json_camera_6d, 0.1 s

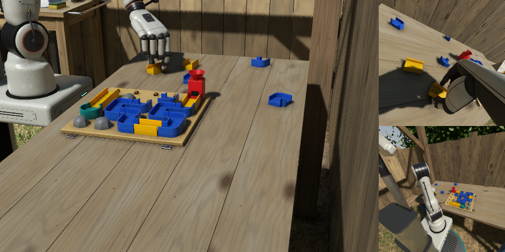R -115 -224 1725, 1 91 42, 64 31 -70, 24, tips 21 35 176, 22 100 178, 9 62 105, -14 57 94, -30 56 85. Base. Camera 545, -1 -91 -42
{"arm": {"position": [-0.115, -0.224, 1.725], "rotation": [0.765, -0.278, 0.581, 0.644, 0.312, -0.698], "gripper": 0.024, "thumb": [0.021, 0.035, 0.176], "index": [0.022, 0.100, 0.178], "middle": [0.009, 0.062, 0.105], "ring": [-0.014, 0.057, 0.094], "little": [-0.030, 0.056, 0.085]}, "base": [0.000, 0.000, 0.000]}

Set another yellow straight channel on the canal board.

{"arm": {"position": [-0.116, -0.223, 1.725], "rotation": [0.764, -0.279, 0.581, 0.645, 0.312, -0.698], "gripper": 0.020, "thumb": [0.021, 0.038, 0.177], "index": [0.021, 0.096, 0.178], "middle": [0.009, 0.062, 0.106], "ring": [-0.014, 0.057, 0.094], "little": [-0.030, 0.056, 0.085]}, "base": [0.000, 0.000, 0.000]}
